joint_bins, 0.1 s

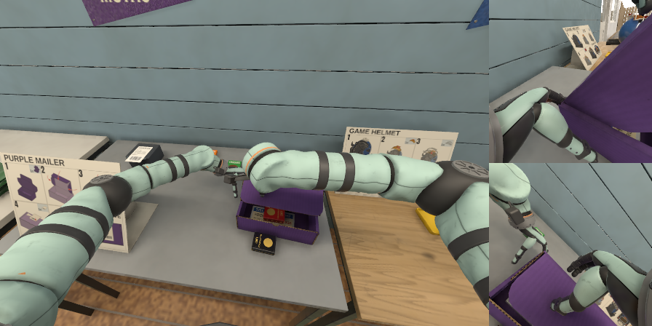R joints 89 30 -72 107 86 -119 137, 488 18 209, 7 -1 -100, 99 -8 7, 53, tips 13 6 105, 17 71 106, 4 72 105. L joints 69 40 -70 58 139 -55 -3, 580 90 66, -39 -44 -81, -79 61 5, 81, tips 13 10 103, 17 -88 105, 3 -89 106. Torso joints 247. Base. Head 9 35. Camera 145 15 599, 73 13 -67, 16 -99 -2

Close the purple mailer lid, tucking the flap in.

125 126 121 133 113 125 137 163 128 128 128 128 128 128 128 128 128 128 128 128 128 128 128 128 255 128 128 128 128 128 128 128 128 128 128 128 128 128 128 128
